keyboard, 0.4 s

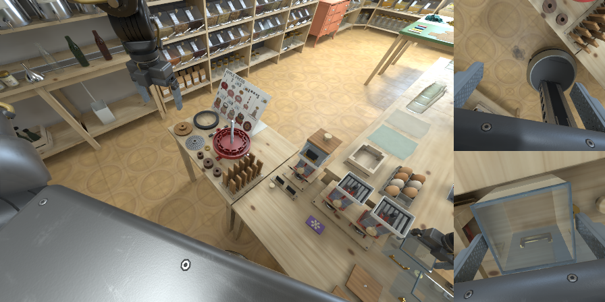R 726 732 80, 0 100 0, 63 0 -78, 110. L -204 324 442, 0 100 0, 95 0 -33, 110. Base. Camera 832, 0 80 60, 100 0 0

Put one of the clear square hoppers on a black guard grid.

R> f7
